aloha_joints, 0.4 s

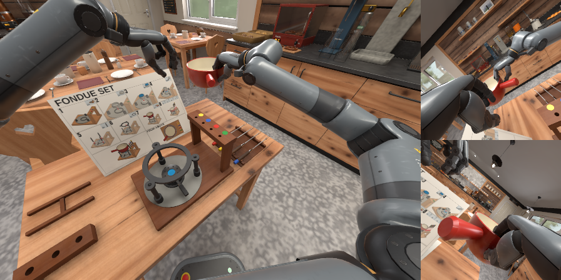R joints 62 61 -45 100 62 -39 25, 728 -124 1052, 45 28 -85, 72 46 53, 3, tips 16 34 123, 24 53 123, 6 52 123, -13 55 121. L joints 75 62 -41 104 91 -59 10, 631 62 1125, 21 -27 -94, -61 72 -34, 26, tips 17 -26 123, 25 -68 125, 6 -68 124, -13 -40 67. Torso joints 530. Base. Camera 132 -11 1287, 69 -9 -71, -13 -99 0
[1.316, 1.090, -0.710, 1.807, 1.583, -1.037, 0.174, 0.27, 0.017, -0.026, 0.123, 0.025, -0.068, 0.125, 0.006, -0.068, 0.124, -0.013, -0.040, 0.067, 1.080, 1.072, -0.778, 1.745, 1.074, -0.678, 0.432, 0.03, 0.016, 0.034, 0.123, 0.024, 0.053, 0.123, 0.006, 0.052, 0.123, -0.013, 0.055, 0.121, 0.530, 0.000, 0.000, 0.000]

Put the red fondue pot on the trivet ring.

[1.314, 1.094, -0.708, 1.814, 1.582, -1.036, 0.178, 0.27, 0.017, -0.026, 0.123, 0.026, -0.068, 0.125, 0.006, -0.068, 0.125, -0.013, -0.040, 0.067, 1.057, 1.062, -0.740, 1.996, 0.611, -1.025, 0.968, 0.00, 0.022, 0.070, 0.105, 0.023, 0.038, 0.116, 0.006, 0.044, 0.119, -0.012, 0.048, 0.118, 0.530, 0.000, 0.000, 0.000]
